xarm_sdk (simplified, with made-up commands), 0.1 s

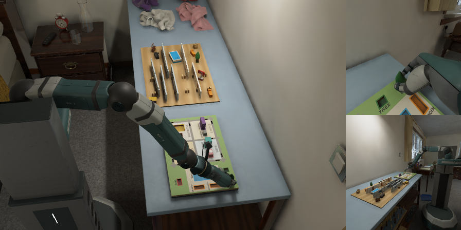R -120 -717 58, 36 -57 -74, -86 -51 -3, 12, tips 16 27 124, 15 65 126, 7 45 63. Base. Camera -828 -378 1214, 68 -10 -72, -13 -99 0
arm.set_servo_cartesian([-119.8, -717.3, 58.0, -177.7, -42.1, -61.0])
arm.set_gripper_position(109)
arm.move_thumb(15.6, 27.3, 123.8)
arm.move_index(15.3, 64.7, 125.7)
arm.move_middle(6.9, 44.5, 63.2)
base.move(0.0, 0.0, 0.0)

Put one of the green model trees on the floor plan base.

arm.set_servo_cartesian([-119.8, -717.2, 57.3, -177.6, -42.1, -61.0])
arm.set_gripper_position(105)
arm.move_thumb(15.1, 26.2, 123.8)
arm.move_index(15.3, 65.2, 125.7)
arm.move_middle(6.9, 44.6, 63.2)
base.move(-0.2, 0.0, 0.0)
